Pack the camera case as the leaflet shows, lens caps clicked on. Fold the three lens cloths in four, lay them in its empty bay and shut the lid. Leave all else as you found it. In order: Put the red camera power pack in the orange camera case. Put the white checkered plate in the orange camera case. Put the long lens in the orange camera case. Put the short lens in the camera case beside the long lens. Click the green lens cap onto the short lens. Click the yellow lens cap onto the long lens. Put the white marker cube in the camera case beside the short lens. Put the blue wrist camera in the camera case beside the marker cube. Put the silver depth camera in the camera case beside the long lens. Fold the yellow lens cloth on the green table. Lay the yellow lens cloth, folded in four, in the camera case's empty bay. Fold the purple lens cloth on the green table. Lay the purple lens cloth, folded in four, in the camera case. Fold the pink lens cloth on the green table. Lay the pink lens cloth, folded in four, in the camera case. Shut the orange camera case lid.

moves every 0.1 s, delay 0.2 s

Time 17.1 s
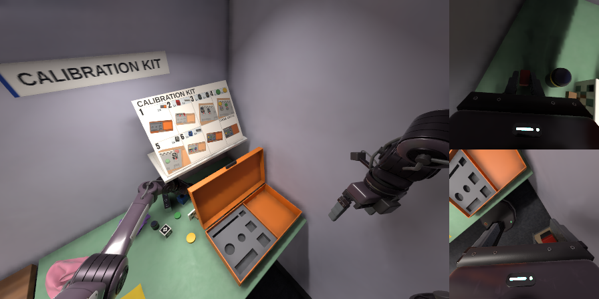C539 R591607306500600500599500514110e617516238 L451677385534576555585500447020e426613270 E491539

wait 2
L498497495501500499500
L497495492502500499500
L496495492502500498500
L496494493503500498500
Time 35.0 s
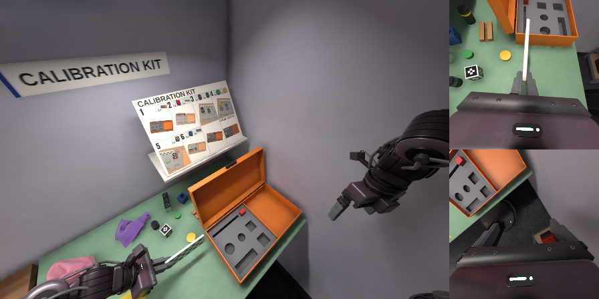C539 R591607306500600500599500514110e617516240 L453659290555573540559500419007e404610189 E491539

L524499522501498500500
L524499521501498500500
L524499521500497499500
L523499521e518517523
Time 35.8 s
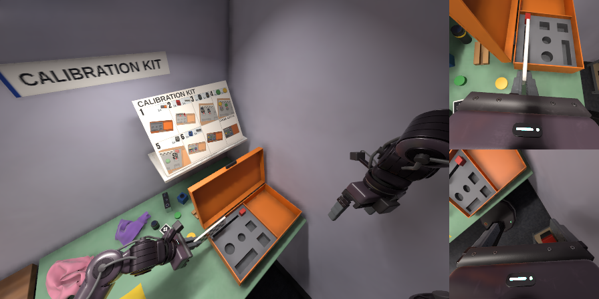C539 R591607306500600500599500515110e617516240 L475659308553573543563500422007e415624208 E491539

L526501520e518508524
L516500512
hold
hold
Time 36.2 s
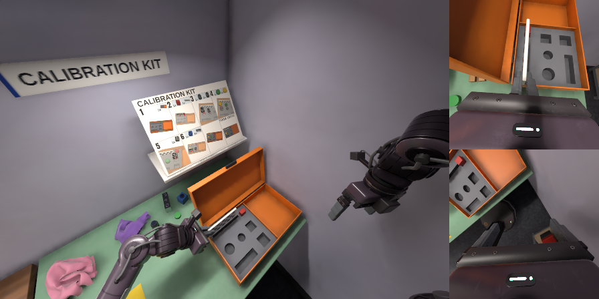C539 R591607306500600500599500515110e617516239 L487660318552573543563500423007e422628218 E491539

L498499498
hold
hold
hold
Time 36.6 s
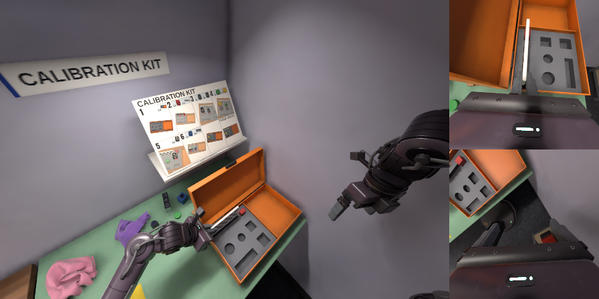C539 R591607306500600500599500514110e617516239 L488660319553573543563500423007e423628219 E491539

L500502499
L499504499500500500500
L499505499499500500500
L500505500
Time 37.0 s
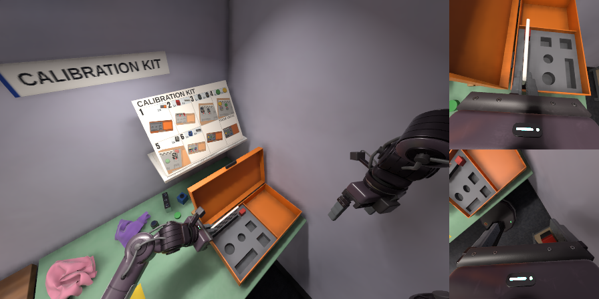C539 R591607306500600500599500514110e617516239 L488660319553573543563500423007e423628219 E491539

L500505500
L500505500500500501500
L500505499
L500504499
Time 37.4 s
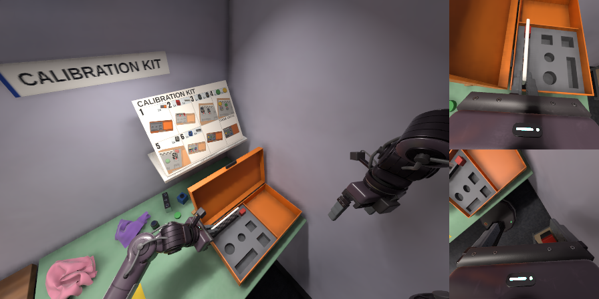C539 R591607306500600500599500515110e617516239 L488663319552574543563500423007e423628220 E491539

L499505499499500500500
L499505499
L500504500
L500503499
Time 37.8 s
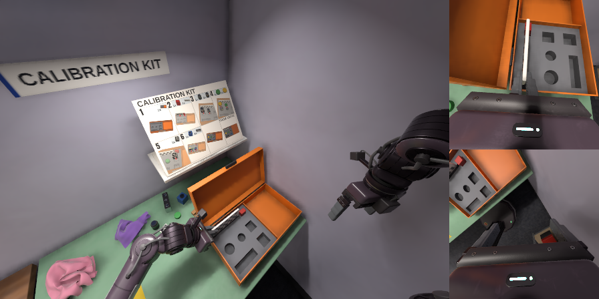C539 R591607306500600500599500514110e617516239 L488665319551575542563500423007e423628220 E491539

L499503499500500500500
L499503499
L500502500
L501502500
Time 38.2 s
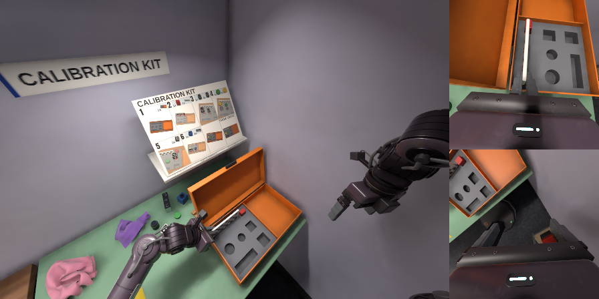C539 R591607306500600500599500515110e617516239 L489667319551575541563499423007e423628220 E491539

L500503499502500499500
L499504498502500498500
L498504498
L498504499501500499500
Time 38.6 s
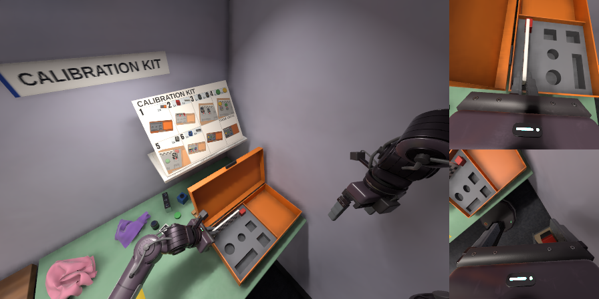C539 R591607306500600500599500514110e617516239 L489669320551575542563500423007e423628220 E491539

L499505499501500499500
L499505499
L500505499
L500505499
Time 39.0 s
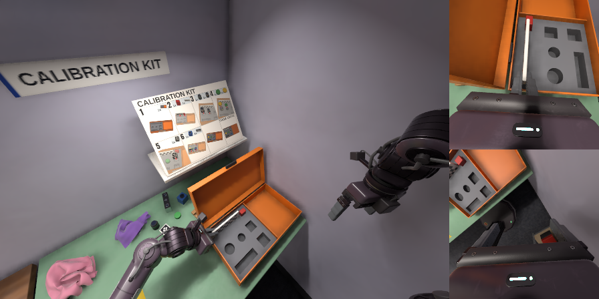C539 R591607306500600500599500514110e617516239 L489671320553573543563500423007e423628218 E491539

L499505499
L499504498
hold
hold
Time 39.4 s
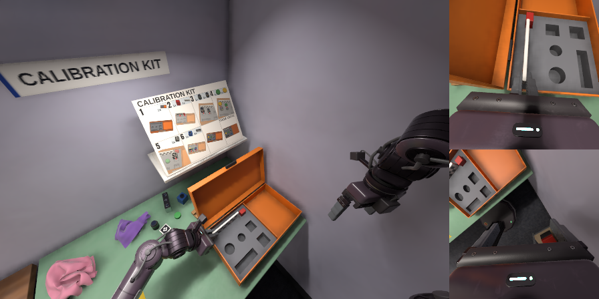C539 R591607306500600500599500514110e617516239 L489674320553573543563500423007e423628218 E491539

L499501499500500500510
L499501499500500500508
hold
hold
hold
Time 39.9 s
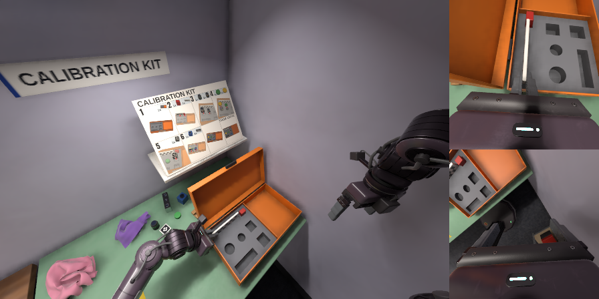C539 R591607306500600500599500515110e617516239 L489674320553573543563500423007e422628218 E491539

hold
hold
hold
L494491494
L487482489
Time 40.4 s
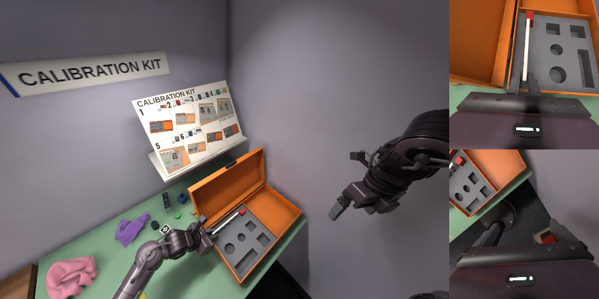C539 R591607306500600500599500514110e617516239 L489674320553573543563500423015e422628218 E491539

L484478486
L484480486500500500525
L479485486500498500500
L473491485500495499500
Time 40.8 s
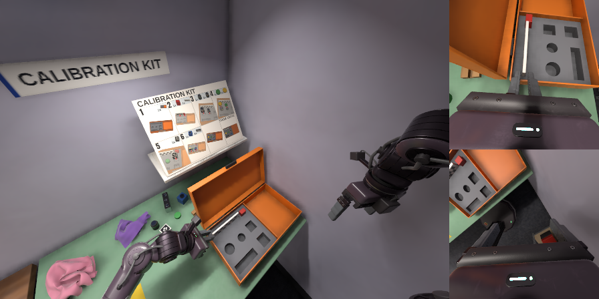C539 R591607306500600500599500514110e617516239 L483667315553573543564500423015e419627215 E491539

L470493484500494499500
L469494487500494500528e491489478
L470497502500494500500
L470501519500494500500
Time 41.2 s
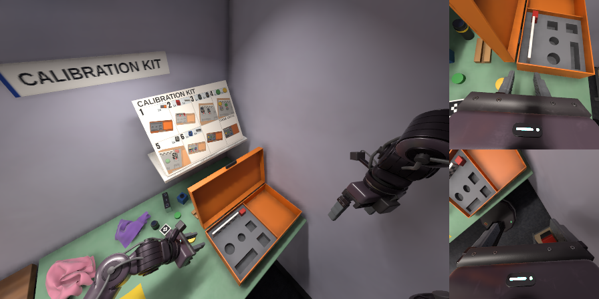C539 R591607306500600500599500515110e617516239 L472663309550573547569500427047e414623206 E491539

L469503527500494500500
L469503528500494500500
L469502527500494500500
L473502527501495500500
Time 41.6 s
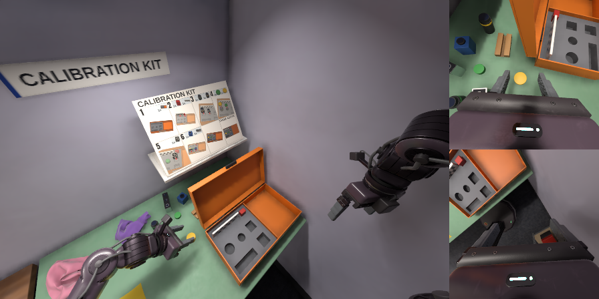C539 R591607306500600500599500514110e617516239 L457664319545573551576499435060e410622209 E491539

L488503532501496500500
L504505539501497499500
L512506543501497499500
L513505544
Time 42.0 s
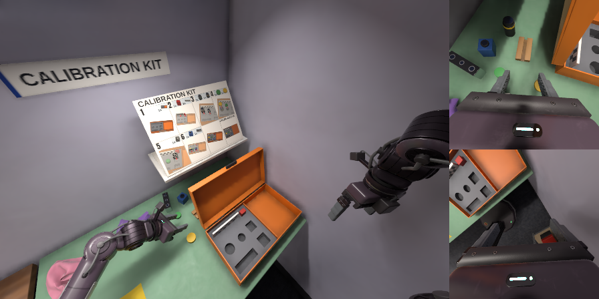C539 R591607306500600500599500514110e617516240 L451665332542572555579499439060e410623217 E491539

L513504543502498500500
L512505542502498499500
L512505541502498499500
L511505539502498499497
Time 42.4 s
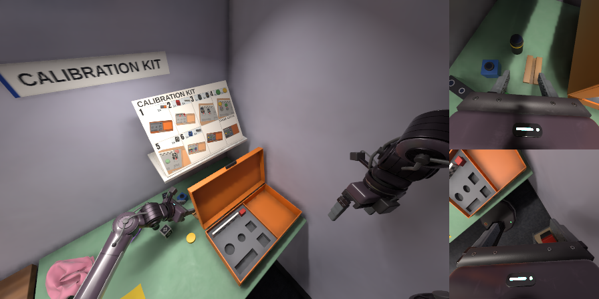C539 R591607306500600500599500514110e617516239 L457668351541571557581500442060e415625233 E491539

L509506528501498500500
L507505516499499501500
L505505509
L505505509499500501500
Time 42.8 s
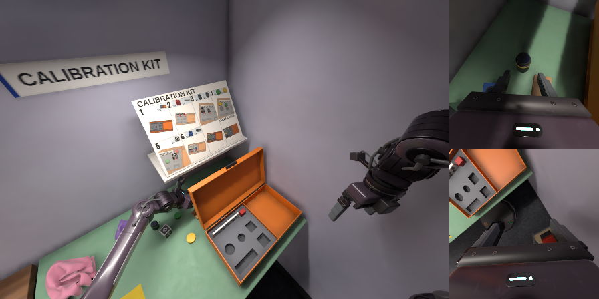C539 R591607306500600500599500514110e617516239 L461671366540570559583500444057e421624247 E491539

L505507509499500501500
L505506510499500501500
L505506510498500501500
L506505509498500502500
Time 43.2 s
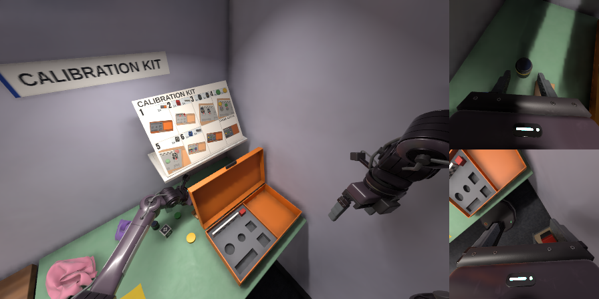C539 R591607306500600500599500514110e617516239 L464674370539572557583500444057e423623254 E491539

L506505508498500502500
L505505507498500501500
L503503504
hold
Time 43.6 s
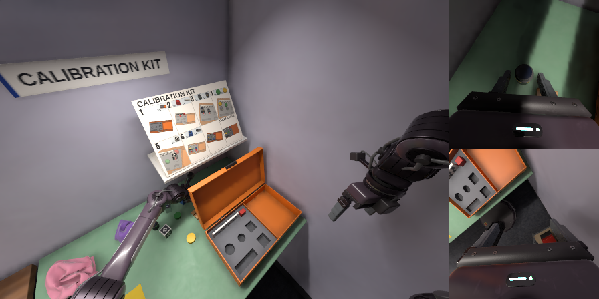C539 R591607306500600500599500515110e617516239 L467677375538575555583500444057e427620261 E491539

hold
hold
L499499499500500500460
L500499499500500500460
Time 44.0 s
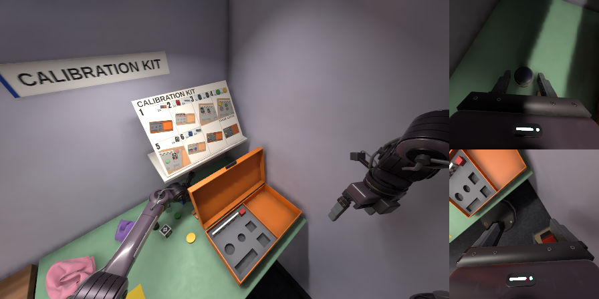C539 R591607306500600500599500514110e617516239 L467678376538575554583500444057e427619262 E491539

L500499499500500500460
hold
L499499499500500500460
L499499499500500500460
hold
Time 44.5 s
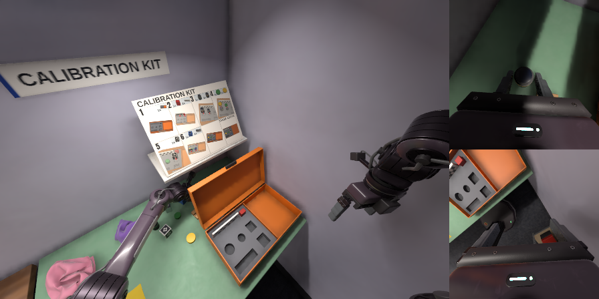C539 R591607306500600500599500514110e617516239 L467678376537575554583500444039e427619262 E491539

hold
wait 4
L495493494502499499500
L492487488504499498500
L491486485504500498500
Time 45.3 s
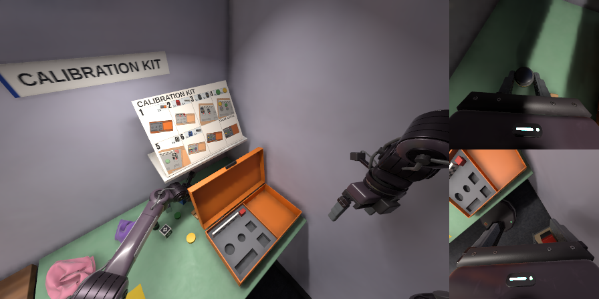C539 R591607306500600500599500514110e617516239 L467677375537575554583500444039e427619262 E491539

L491488484
L491490484502500499500
L492492484502500499500
L492492484502500499500
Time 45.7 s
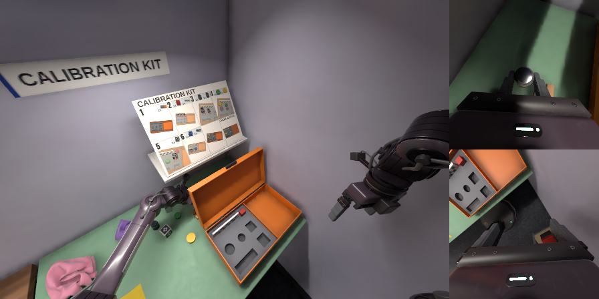C539 R591607306500600500599500514110e617516239 L463672369539572558583500444039e424623254 E491539

L491491482
L488491474500501499500e494505479
L486491467499501500500
L485492463499501501500
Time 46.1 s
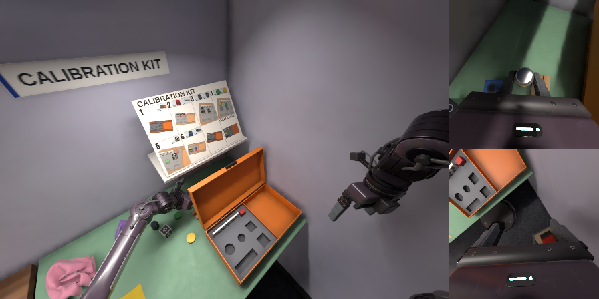C539 R591607306500600500599500514110e617516239 L460669362539570559583501444039e420624245 E491539

L486492462499501501500
L485492462498501501500
L485492463498501501500
L485492463498502501500
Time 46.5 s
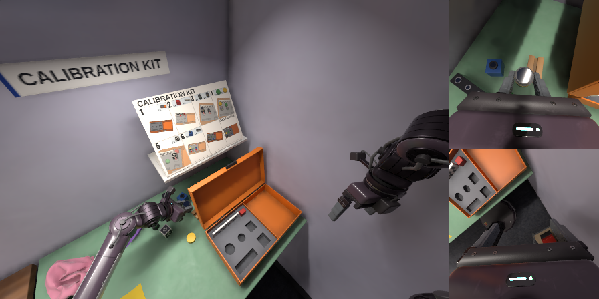C539 R591607306500600500599500514110e617516239 L454665346539572558582501443039e416626232 E491539

L488492464
L501494468499501500500
L516496472499502500500
L523497474
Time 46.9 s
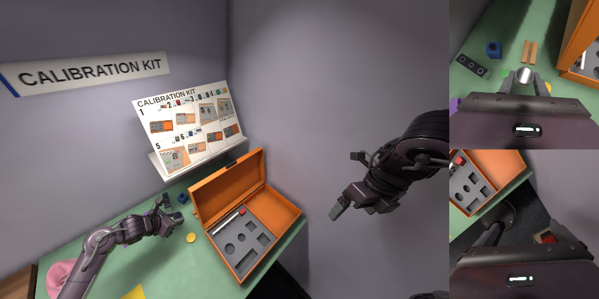C539 R591607306500600500599500515110e617516239 L448662331539574555581501442039e410624220 E491539

L524497474499501500500
L524497474500502500500
L523497474500502500500
L522497473500502500500e509498480
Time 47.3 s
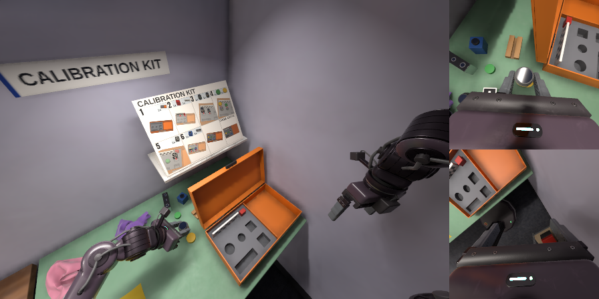C539 R591607306500600500599500514110e617516239 L458661319540575553580500440039e411623210 E491539

L523497474499502500500e510498480
L527498478e510498483
L531499483
L532499485
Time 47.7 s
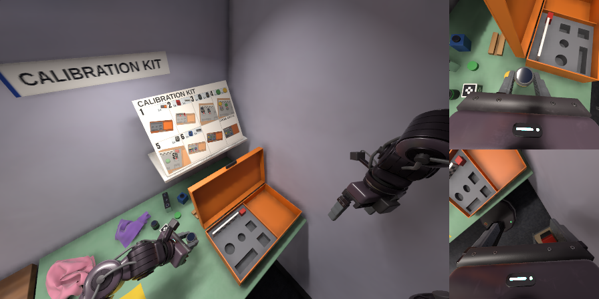C539 R591607306500600500599500515110e617516240 L469660309541575552578500438039e415622201 E491539

L532499485
L532499484501500500500
L532499486
L532500498
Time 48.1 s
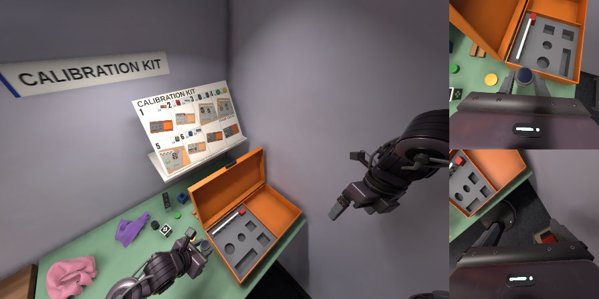C539 R591607306500600500599500514110e617516240 L483660302541575551578500438039e419621196 E491539

L533501511
L534501517
L531502516
L519506509
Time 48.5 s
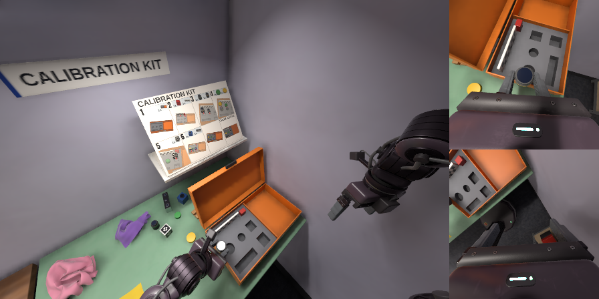C539 R591607306500600500599500515110e617516240 L498660304541575552578500438039e423624200 E491539

L505510501
L499507498
L498502498
hold
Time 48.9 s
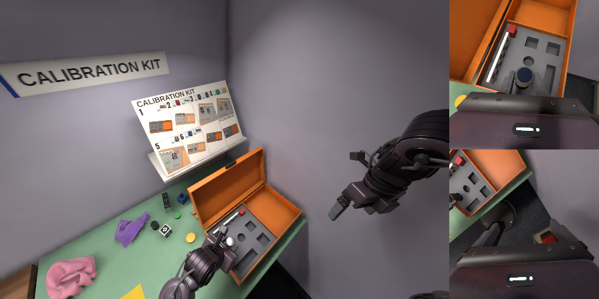C539 R591607306500600500599500514110e616516239 L504664307541575552578500438039e427627206 E491539

hold
hold
L499501499
L499504498
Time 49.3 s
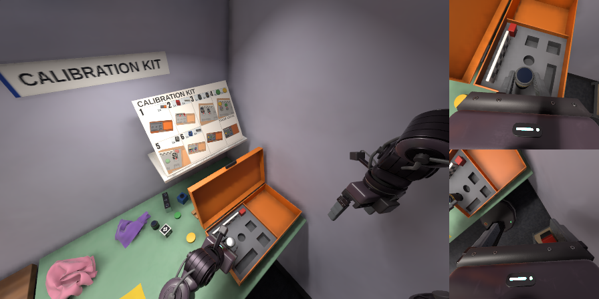C539 R591607306500600500599500515110e617516239 L505664307541575552578500438039e427627207 E491539

L498505498
L499504499
L499505499499500500500
L499505499
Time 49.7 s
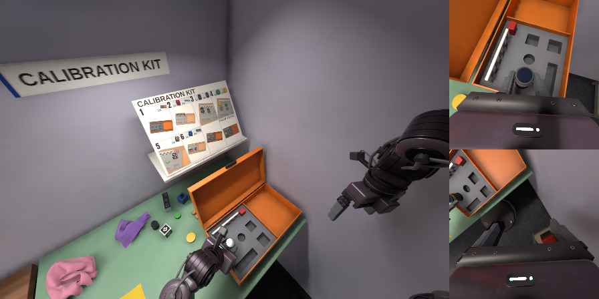C539 R591607306500600500599500514110e617516240 L504666307541575552578500438039e427627206 E491539

L499505499
L499504499
L499504499
L499505499
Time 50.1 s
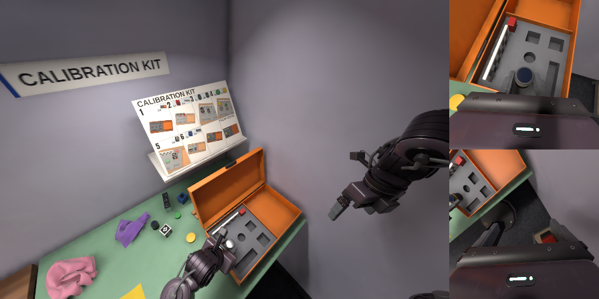C539 R591607306500600500599500514110e617516239 L504669307541576551578500438039e427627206 E491539

L499505499
L499499499
hold
hold
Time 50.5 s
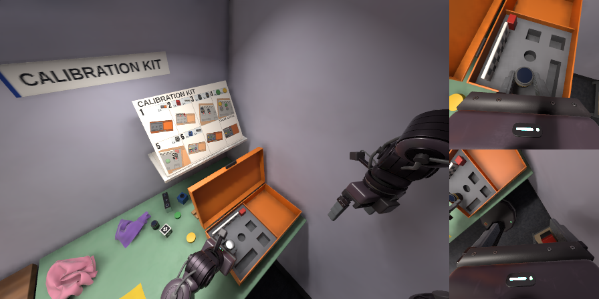C539 R591607306500600500599500514110e617516240 L504671307541576551578500438039e427627207 E491539

hold
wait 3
L499499498
L499499497
L499500498
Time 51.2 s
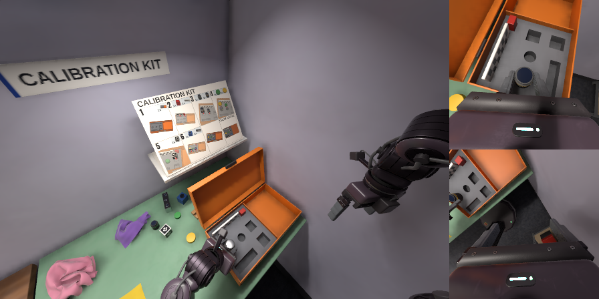C539 R591607306500600500599500514110e617516240 L504669307541576551578500438039e427627206 E491539

L499502499
L500504499
L500505499
L499505499
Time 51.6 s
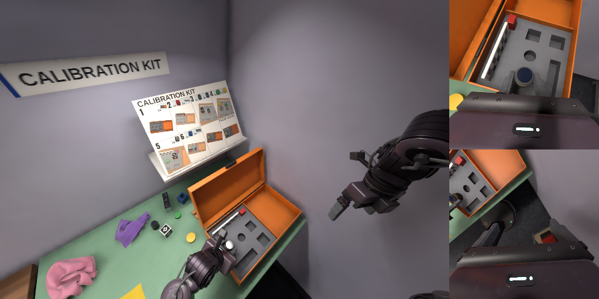C539 R591607306500600500599500514110e617516240 L504670307541576551578500438039e427627206 E491539

L499504499
L499504498
L499505499
L499505499
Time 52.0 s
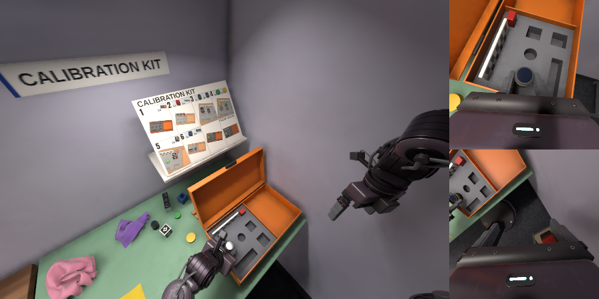C539 R591607306500600500599500514110e617516240 L504673307541576551578500438039e427627206 E491539

L500504499
L500504499
hold
L499499499
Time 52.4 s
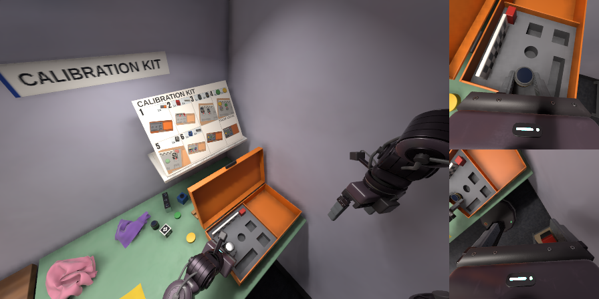C539 R591607306500600500599500514110e617516240 L504675307541575551578500438039e427627206 E491539

hold
hold
hold
hold
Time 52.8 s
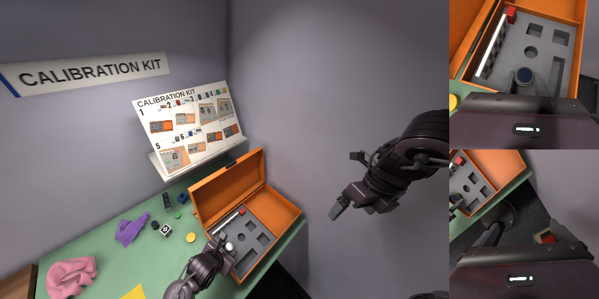C539 R591607306500600500599500515110e617516240 L504675307541576551578500438039e427627207 E491539

hold
L500499499501500500511
hold
hold
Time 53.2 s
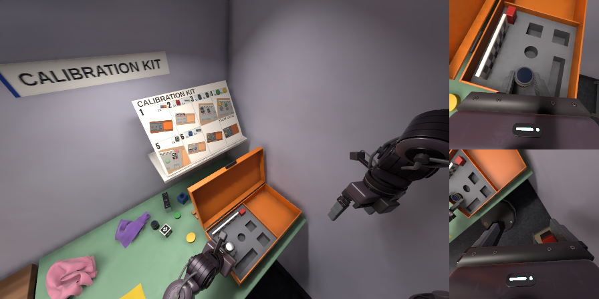C539 R591607306500600500599500514110e617516240 L504675307541576551578500438039e427627207 E491539

hold
L499500498
hold
hold
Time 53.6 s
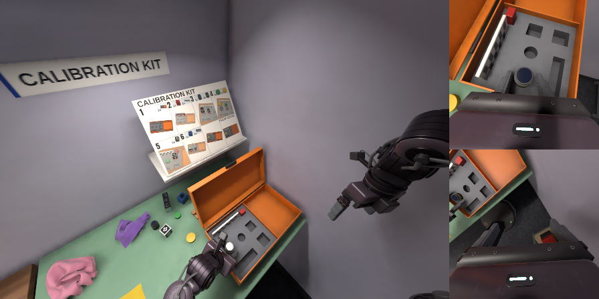C539 R591607306500600500599500514110e617516240 L504675307541575552578500438050e427627207 E491539

hold
L498489498
L496478497
L496473497
L493475497499499500500
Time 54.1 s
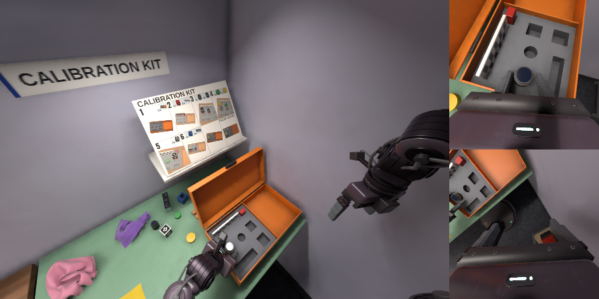C539 R591607306500600500599500514110e617516240 L504673306541575552578500438050e426627206 E491539

L480484500496495502500
L466493504494490503500
L459498505493487504500
L458498504492487504500
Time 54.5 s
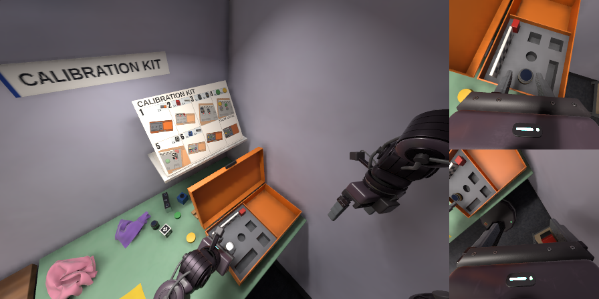C539 R591607306500600500599500515110e617516240 L499663306538577551580500440050e425626204 E491539

L459498504492487504500
L459498504492487504500
L459497505492487504500
L462497504492488504500
